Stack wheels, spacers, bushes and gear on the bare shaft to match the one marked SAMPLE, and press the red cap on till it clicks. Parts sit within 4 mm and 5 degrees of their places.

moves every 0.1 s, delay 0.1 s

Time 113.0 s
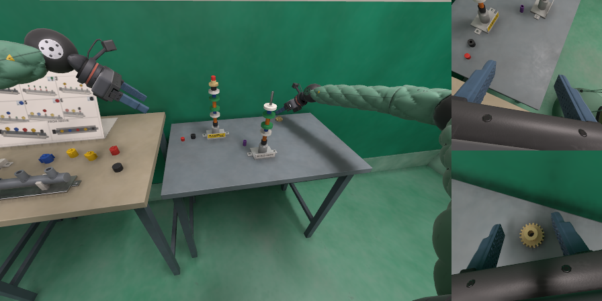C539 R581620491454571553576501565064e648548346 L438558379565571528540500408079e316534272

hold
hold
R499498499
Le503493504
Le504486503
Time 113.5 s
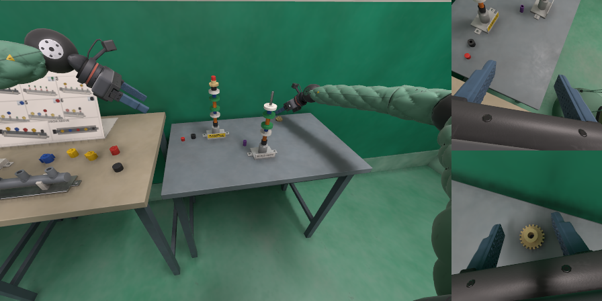C539 R581620491454571554576501565064e648548346 L438558379565571528540500408079e316532272

Le504483502
Le504482501
Le505482502
Le505482502
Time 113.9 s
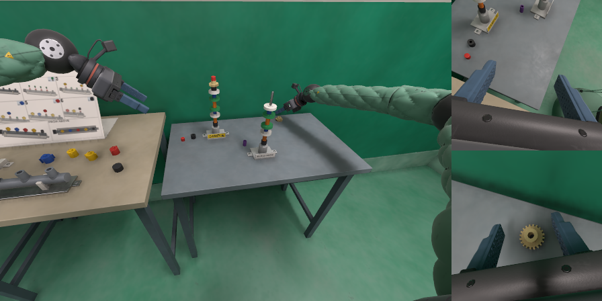C539 R581620491454571554576501565064e648548346 L438558379565571528540500408079e317524270

Le506482503
Le506481502
Le508479503
Le507481503
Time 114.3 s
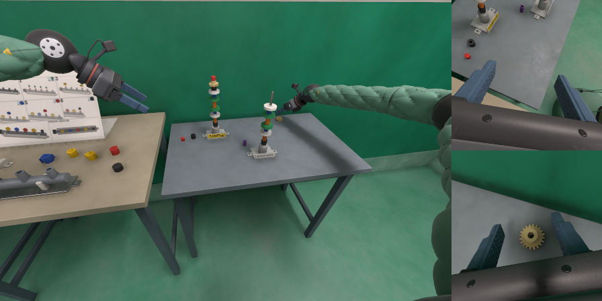C539 R581620491454571554576501565064e648548346 L438558379565571528540500408079e319516268

Le507485504
hold
hold
hold
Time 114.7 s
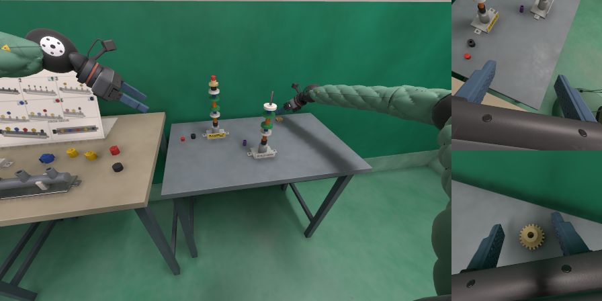C539 R581620491454571554576501565064e648548346 L438558379565571528540500408079e320511268

L501502506
L504507514
L508516525500497500500e513497529
L510524533500492500496e518493534
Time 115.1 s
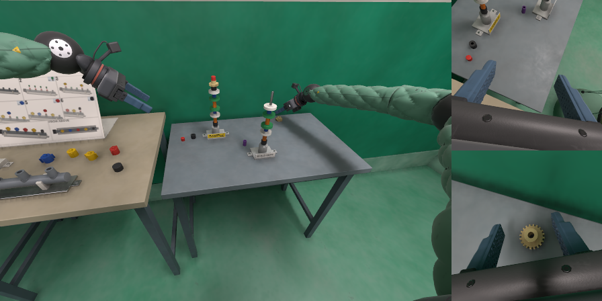C539 R581620491454571554576501565064e648548346 L440562385564571529541500409079e322511273

L511527535500487500500e521487534
L510528532500483500491
L508526529501481500500e527476530
L507525526501480500494e528480530
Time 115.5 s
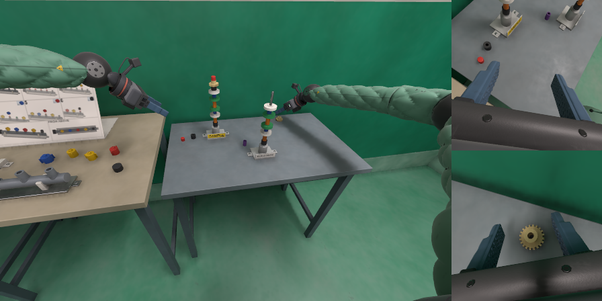C539 R581621491454571553576501565064e648548345 L444574399556571542560499420070e331502284

L506525525501480500500e528486532
L506524524501481500495e525495533
L506524524500481500500e520509535
L506523523500481500495e512528535
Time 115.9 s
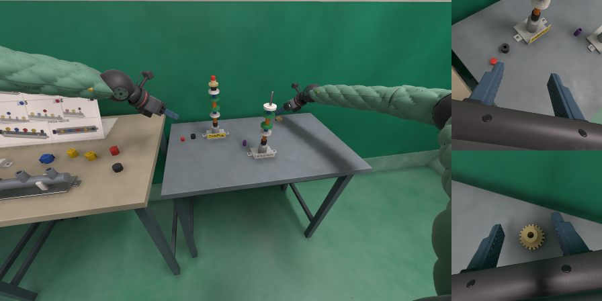C539 R581621491454571554576501565064e648547346 L447585411542571556580500440059e340499296

L505524522501481500500e512532535
L505524522501480500497
L507524523501480500500
L507524523501481500500
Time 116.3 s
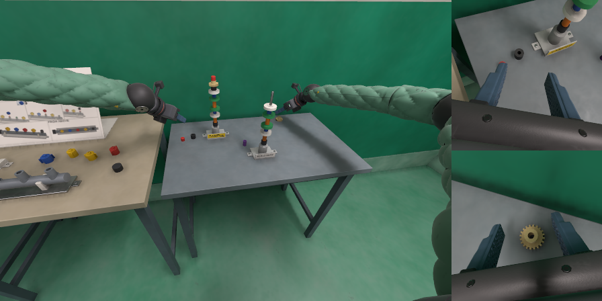C539 R581620491454571554576501565064e648547345 L450596421525571566594500465051e345511309

L506526524501481500500e527525537
L506527525501481500500e531524538
L507528526500481500500e534525538
L507529527500482500500e535527537
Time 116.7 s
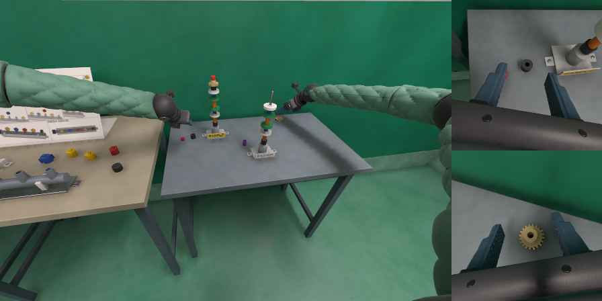C539 R581620491454571554576501565064e648547345 L453608432506571570600500492051e356520323

L508528525501487500500e532527532
L507523522501493500500e528523526
L504516516
L502508510
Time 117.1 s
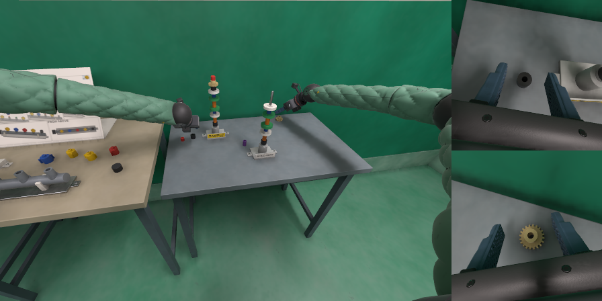C539 R581621490454571554576501565064e648547345 L456619442497571570600500504051e365528332

L500502504
hold
hold
L500499499
hold
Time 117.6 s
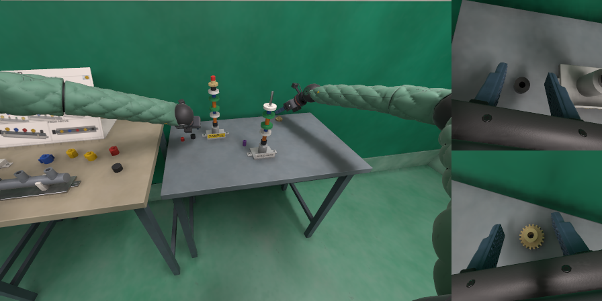C539 R581620491454571554576501565064e648547345 L456620443497571571600500504051e366529333

hold
L499507499500499500497
L499516500500499500492
L499522500e509518509
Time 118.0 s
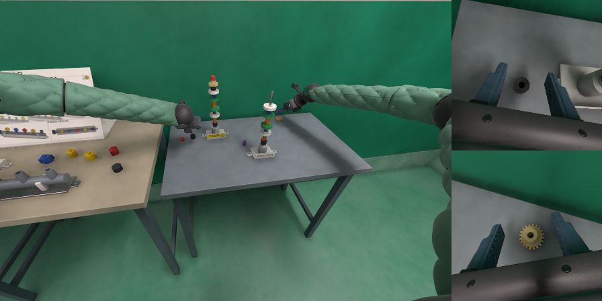C539 R581620491454571554576501565064e648547345 L456623443497571571600500505046e367531334

L499523500e510516509
L500517498e507516507
L500511498
hold
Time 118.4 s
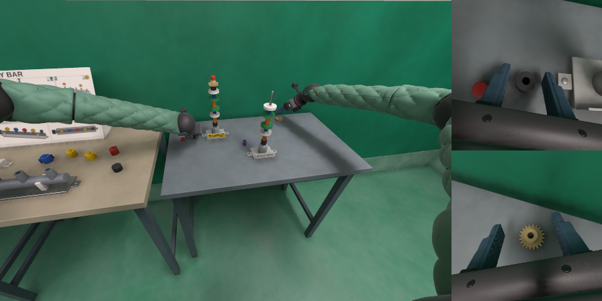C539 R581621490454571554576501565064e648547345 L456632443496571570600500505043e368536335

L500500499
L500499499500500500468
hold
L499498499
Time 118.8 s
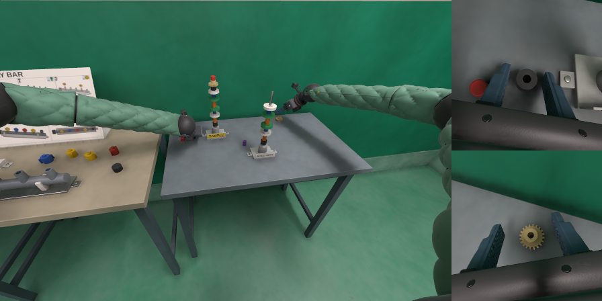C539 R581620491454571554576501565064e648547345 L456633444496571571600500505043e368536335

hold
hold
hold
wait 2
L503491498
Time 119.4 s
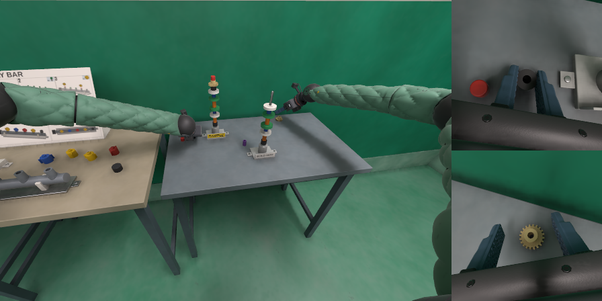C539 R581620491454571554576501565064e648547345 L456632444496571570600500505023e368536335

L507482496
L514469493500502500500e509485503
L522460490500504500500e510478502
L528455488500508500500e510476501
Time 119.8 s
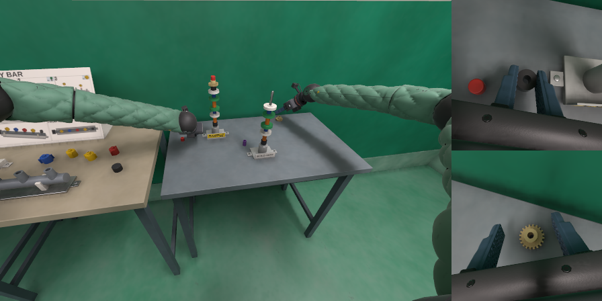C539 R581620490454571554576501565064e648547345 L461623442498571571600500503023e369529334

L530458487500512500500e509478500
L532457488500516500500e507478498
L534458487500518500500e507479498
L535459486500519500500e508479498
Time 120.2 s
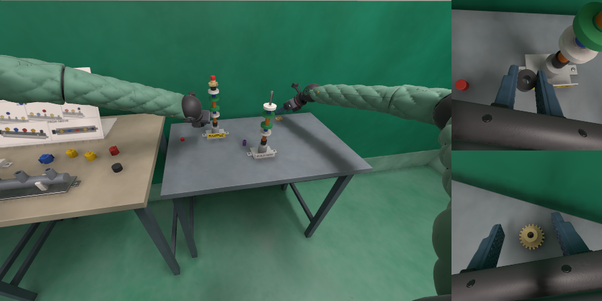C539 R581620491454571554576501565064e648547345 L474605437511571570599500484023e371517332

L534462486500519499500e510480499
L534464486500519499500e510481499
L533465486500519500500e512482500
L533467486500519500500e514485502
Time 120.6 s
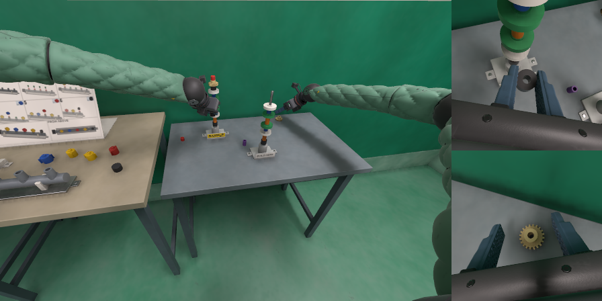C539 R581620491454571554576501565064e648547345 L489590432530571564590500457023e373506330

L534466486500519500500
L534467485500519500500
L535467485500519499500
L537468484500519499500
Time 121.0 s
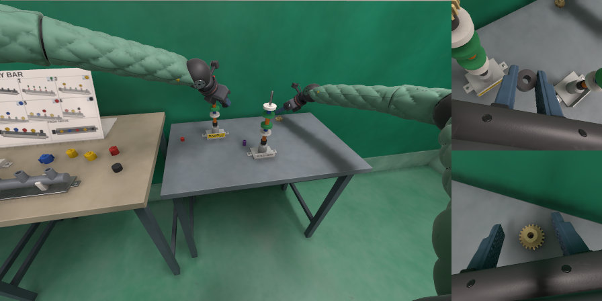C539 R581620491454571554576501565064e648547345 L504576426546571553575501434023e377501330

L538468483500518500500
L541468482500518500500
L542469482500518499500
L544472481500517499500
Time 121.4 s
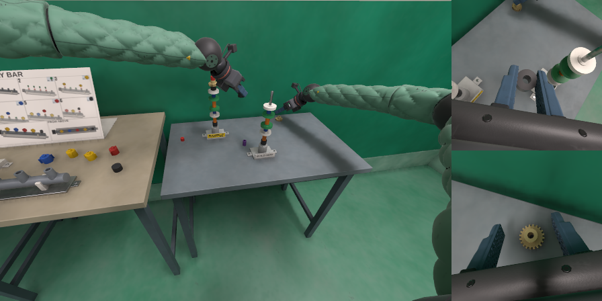C539 R581620491454571554576501565064e648547345 L521563419559571539555500416023e382505334

L543476482500515500500e528515519
L539483483500509500500e530507516
L533490486e527502512
L522497489e521502509
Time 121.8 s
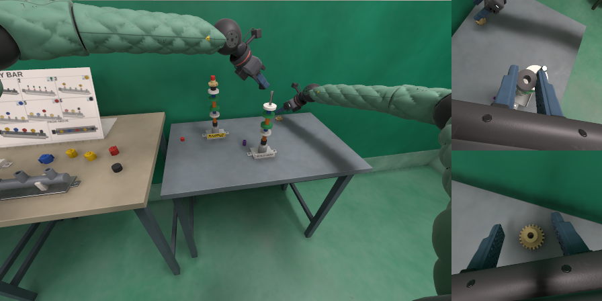C539 R580621491454571554576501565064e648547345 L539555412565571527539500408023e392505339

L512500493
L504501496
hold
L499499499
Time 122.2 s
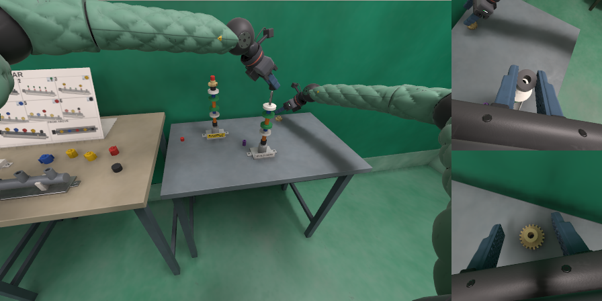C539 R580620491454571554576501565064e647547345 L544555410565571528539500408023e395504340

hold
hold
L500499499
L500500499
L500502499
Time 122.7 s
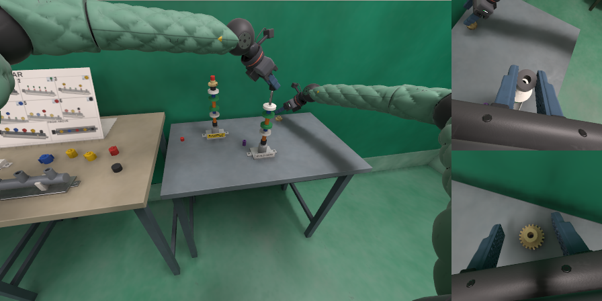C539 R580620491454571554576501565064e647547345 L545555411565571528539500408023e395505340

L499504499
L499504499
L499503498
L499501498
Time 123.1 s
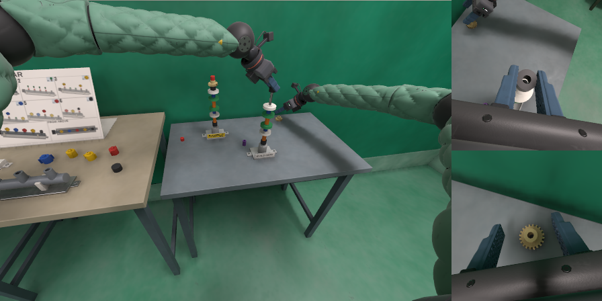C539 R580620491454571554576501565064e647547345 L545558411565571528539500408023e395505340

hold
hold
L499506499
L500514499
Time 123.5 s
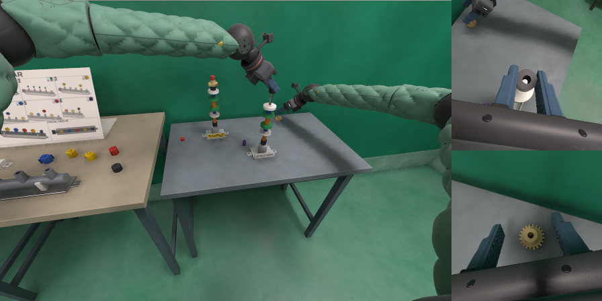C539 R580620491454571554576501565064e647547345 L545558411565571528539500408023e395506340

L500521498
L499523498
L499518499
L499511499500500500513
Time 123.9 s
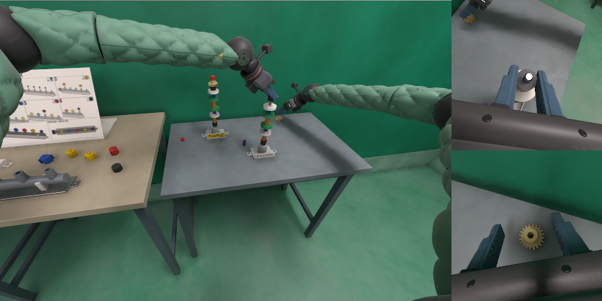C539 R580620491454571554576501565064e647547345 L545568411565571528539500408023e395510342

L499504498
hold
hold
hold
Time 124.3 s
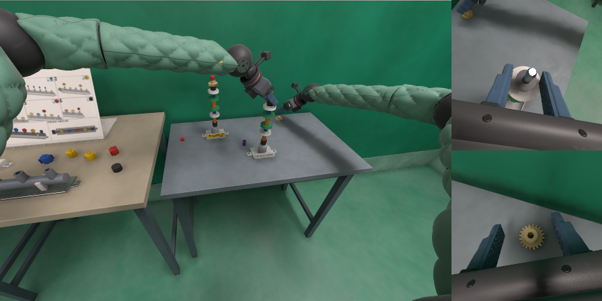C539 R580620491454571554576501565064e647547345 L545570410565571528539500408036e395510342

hold
L492494496
L483489492e488502496
L469481488500499500500e476497489
L458477486500497500500e467493483
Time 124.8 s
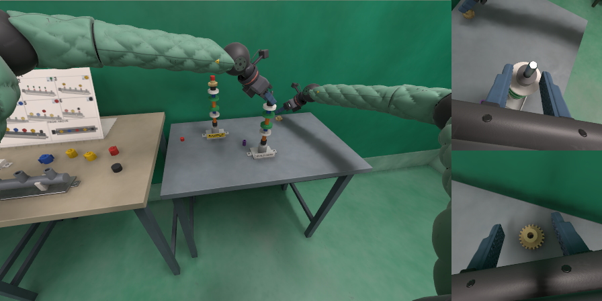C539 R580620490454571554576501565064e647547345 L540567408565571528540500408036e388507338

L449477486500492500500
L446482489500487500503
L444490494500483500500
L443498499500482500504e473481472
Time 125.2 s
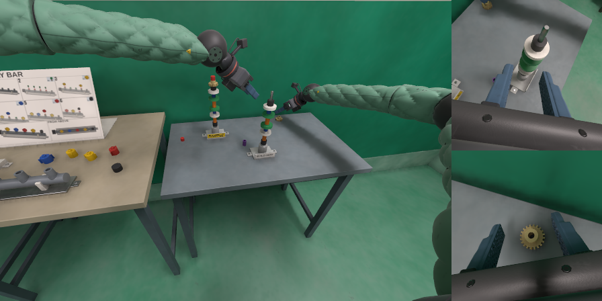C539 R580620491454571554576501565064e648547345 L518559404560571537552500415038e372497325

L443507505500481500500e478486477
L447514509500481500500e484494484
L451521513500480501500
L455526514500480501504
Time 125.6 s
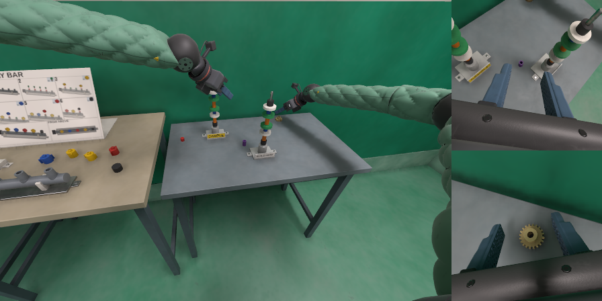C539 R581620491454571554576501565064e648547346 L495564407548570553574500433040e363492315

L458529516500480500500
L461532517500480500500e496519509
L464534519500480501500e501520513
L466535519500480501500e503524516
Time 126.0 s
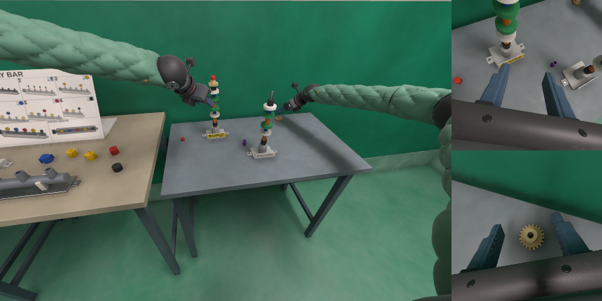C539 R581620491454571554576501565064e648547345 L478577415530571564591500458044e359498316

L468538520500480500500e503528518
L468539521500480500500e506530520
L467542522500480500500e508532521
L467543523500481501500e509533521
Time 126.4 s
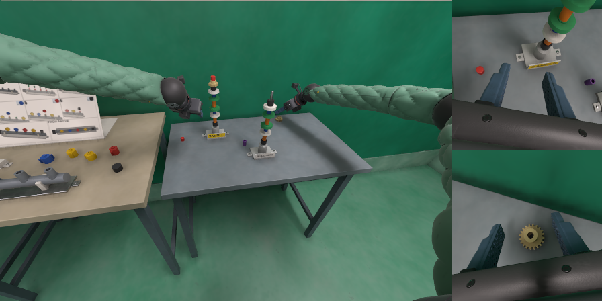C539 R581620491454571554576501565064e648547345 L464594424510571570599499486044e360509321

L468542523500483501500e510533521
L469541522501485500500e510532519
L472536518501491500500e505529513
L476528514e501525508
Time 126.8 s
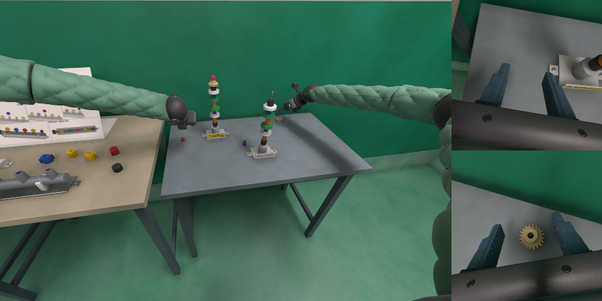C539 R581620491454571554576501565064e648547345 L450613434493571570600500509044e361521327

L481518509500499500500
L486509504
L494503500
L498499500
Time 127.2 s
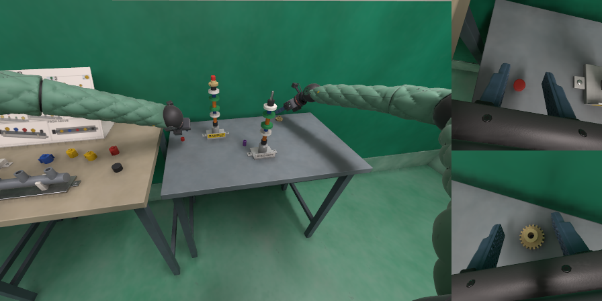C539 R581620491454571554576501565064e648547345 L443620438492571570599500511044e359525326

hold
hold
R498504499501500499491
R498511499501500499476
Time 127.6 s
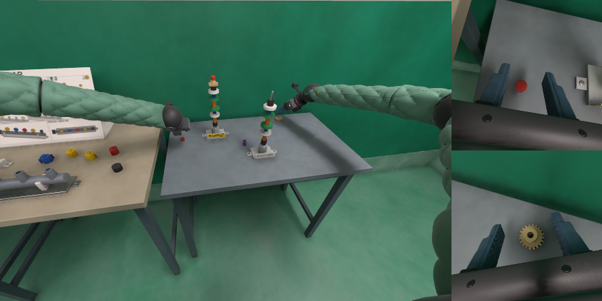C539 R581620491454571554576500565064e648547345 L443620438492571570599500511044e359525326

R498516499500500500500 L499499499
R499517499
R499513498
R499507498
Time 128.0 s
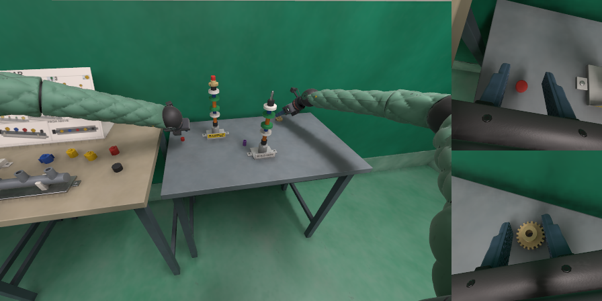C539 R580628491454571554576500565040e647551346 L443620438492571570599500511044e359525326

R499502498
hold
hold
R499498499500500500469
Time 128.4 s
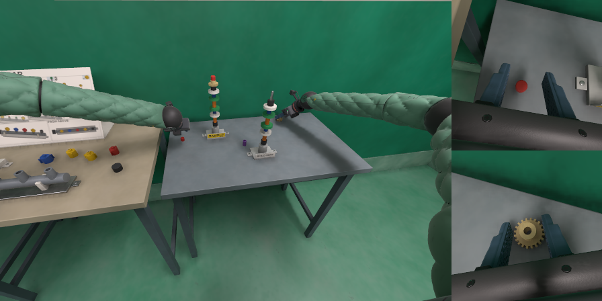C539 R580630491454571554576500565040e647552346 L443620438492571570599500511044e359525326

hold
hold
hold
hold
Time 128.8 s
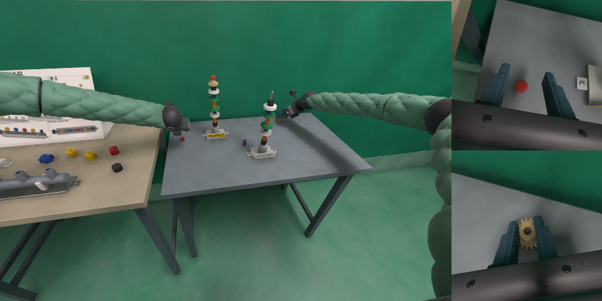C539 R580630491454571554576500565020e647552346 L443620438492571570599500511044e359525326

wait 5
R499496498
hold
hold
hold
R498490496
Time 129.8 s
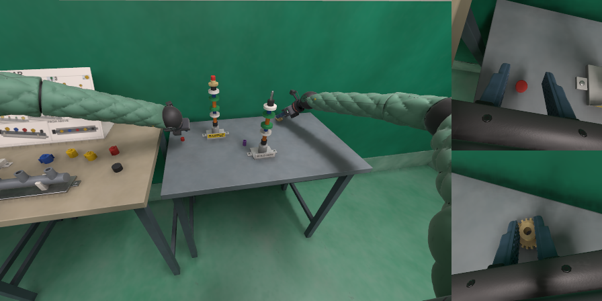C539 R580630491454571554576500565020e647552346 L443620438492571570599500511044e359525326

R496480492
R493467484
R489456477e506477494
R486451472500498500500e508474490
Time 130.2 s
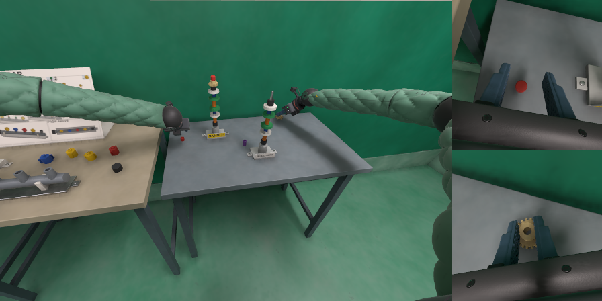C539 R578620486454571554576500565020e651543341 L443620438492571570599500511044e359525326

R485452470500497500500e508479490
R484454468500497500500e510483487
R484455468499497500500
R483456466499497499500
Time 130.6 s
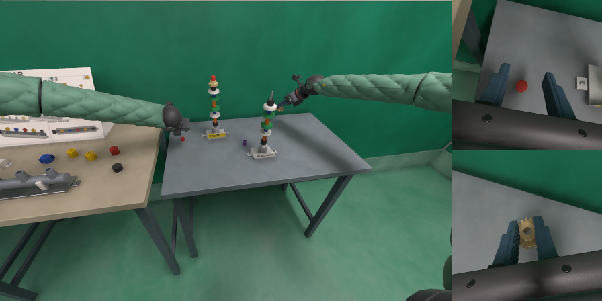C539 R572601474452570553574500567020e658533334 L443620438492571570599500511044e359525327

R482456465500496500500
R481456464500496500500
R482457463499496500500e506488489
R481458462500496500500e505488490
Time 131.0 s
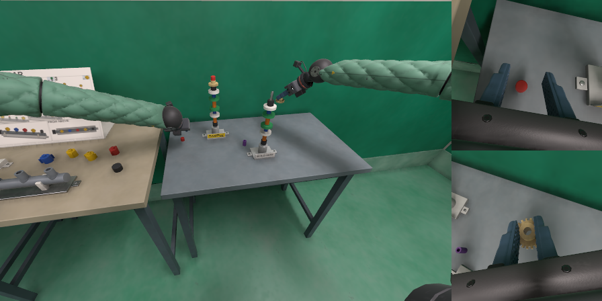C539 R565583459450571550571500571020e663527326 L443620438492571570599500511044e359525327

R480459461500496500500e505489490
R481461462499496500500
R480463461499496500500
R479465459500497500500
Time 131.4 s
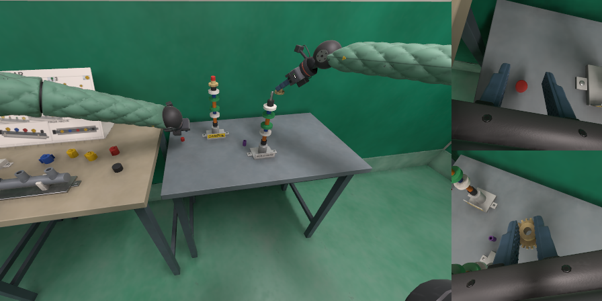C539 R557566443448571547567500574020e668523319 L443620438492571570599500511044e359525327

R479466458500497500500
R478469456500497500500e502492493
R477475456500497500500e501491494
R478483458e501493495
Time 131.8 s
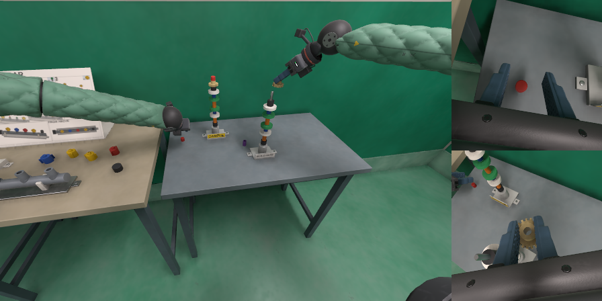C539 R548553425446571546564500577020e671520313 L443620438492571570599500511044e359525327

R482493464e500497498
R488501475
R493504486
R496503493
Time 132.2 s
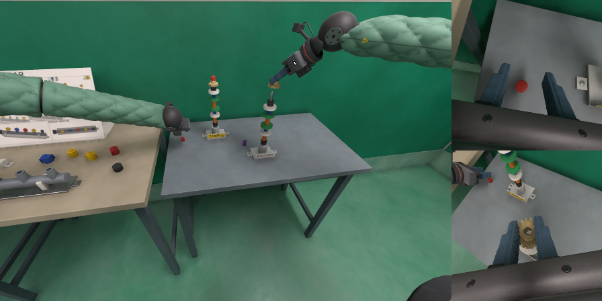C539 R542552413445571545563499578020e672520311 L443620439492571570599500511044e359525327

hold
hold
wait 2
R500499499
R500501499
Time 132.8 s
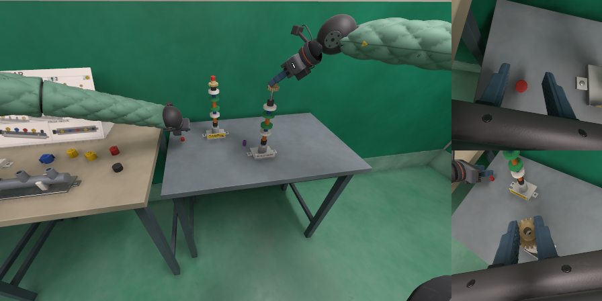C539 R541552412445571545563500578020e672520310 L443620438492571570599500511044e359525327

R499503499
R499504499
R499504499
R499503498
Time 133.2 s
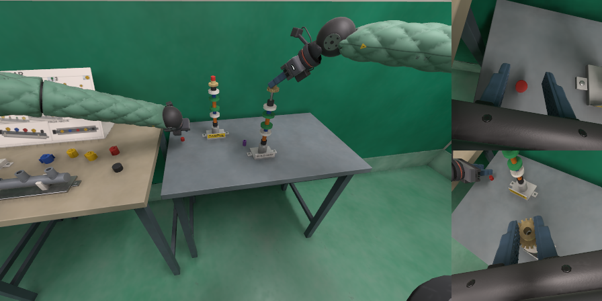C539 R542554412445571545563500578020e672521311 L443620438492571570599500511044e359525327

R499500498
hold
hold
R499507499
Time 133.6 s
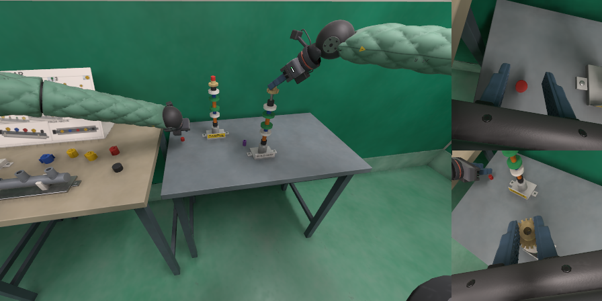C539 R542555412445571545563500578020e672521311 L443620438492571570599500511044e359525327

R499515499
R500516499
R500512498500500500513e497501505
R499506498
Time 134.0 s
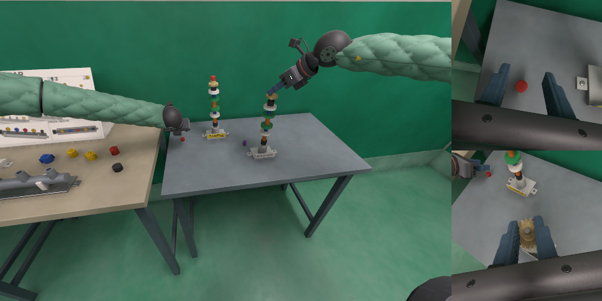C539 R542562412445571545563500578020e673523311 L443620438492571570599500511044e359525327

hold
hold
hold
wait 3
R499499499
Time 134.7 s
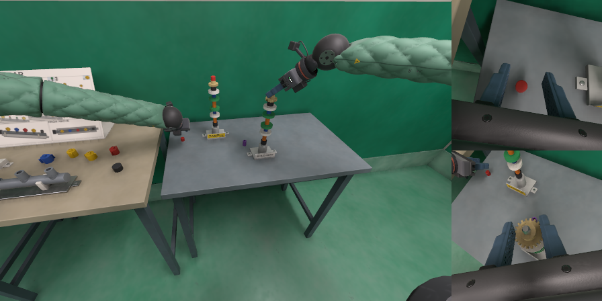C539 R542563412445571545563500578033e673523311 L443620438492571570599500511044e359525327

hold
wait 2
R506498493
R514497486500500500511
R526494476
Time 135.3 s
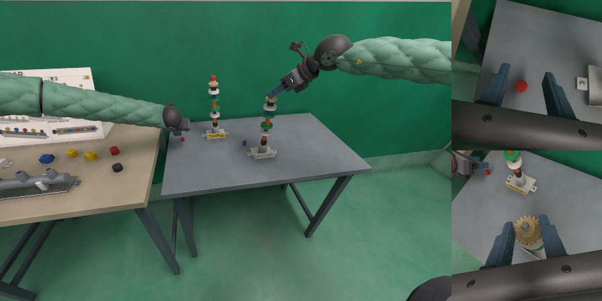C539 R545563409445571545563500578033e675525307 L443620438492571570599500511044e359525327

R536492469500500500536
R541492465
R541492465500500500519
R541494465
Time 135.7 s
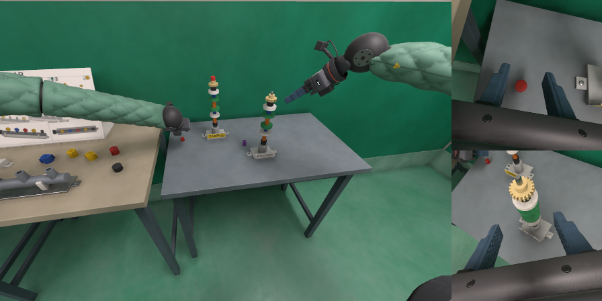C539 R561560396445570545563500577080e686540289 L443620439492571570599500511044e359525327

R541497465
R536502469
R529505474
R519507482
